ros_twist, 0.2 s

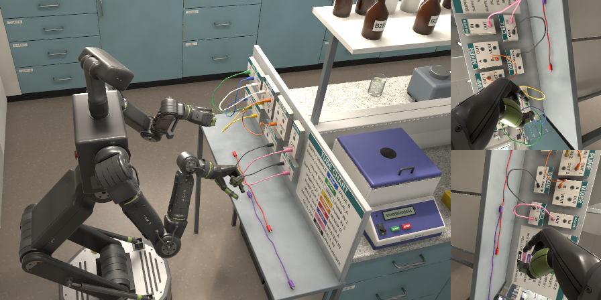R 457 -252 148, 50 -63 -59, 78 62 0, 12, tips 15 28 124, 15 66 126, 7 44 74, -10 40 66, -21 39 59. L 452 167 149, 47 65 -60, -81 59 0, 12, tips 15 -28 125, 15 -66 125, 6 -44 74, -10 -40 66, -22 -39 59. Base. Camera 8 -1355 1373, 25 71 -66, 96 -27 7

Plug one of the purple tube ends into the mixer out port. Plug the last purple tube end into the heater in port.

right_twist: {linear: {x: 0.002, y: -0.010, z: -0.003}, angular: {x: 0.01, y: 0.00, z: 0.00}}
right_gripper: {position: 0.011}
right_thumb: {thumb_x: 0.000, thumb_y: 0.000, thumb_z: 0.000}
right_index: {index_x: 0.000, index_y: 0.000, index_z: 0.000}
right_middle: {middle_x: 0.000, middle_y: 0.000, middle_z: 0.000}
right_ring: {ring_x: 0.000, ring_y: 0.000, ring_z: 0.000}
right_little: {little_x: 0.000, little_y: 0.000, little_z: 0.000}
left_twist: {linear: {x: 0.002, y: -0.010, z: 0.001}, angular: {x: 0.01, y: 0.00, z: 0.00}}
left_gripper: {position: 0.012}
left_thumb: {thumb_x: 0.000, thumb_y: 0.000, thumb_z: 0.000}
left_index: {index_x: 0.000, index_y: 0.000, index_z: 0.000}
left_middle: {middle_x: 0.000, middle_y: 0.000, middle_z: 0.000}
left_ring: {ring_x: 0.000, ring_y: 0.000, ring_z: 0.000}
left_little: {little_x: 0.000, little_y: 0.000, little_z: 0.000}
cmd_vel: {linear: {x: 0.004, y: -0.191}, angular: {z: 0.00}}
